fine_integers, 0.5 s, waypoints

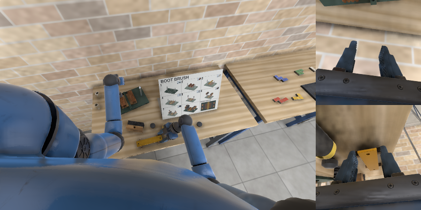R 328 67 27, -31 50 -81, -85 -53 0, 46. L 589 453 148, 58 27 -77, -43 91 0, 46. Base. Head 17 59. Camera 95 20 839, 49 15 -86, 29 -96 0
32786,6717,2687,-23862,13322,7777,4641,58926,45343,14763,-5346,23962,1946,4615,0,0,0,2922,10360

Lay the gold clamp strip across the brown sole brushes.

32618,6981,2258,-23847,13316,7758,641,58930,45342,14758,-5345,23962,1945,4615,2,8,1,2922,10360
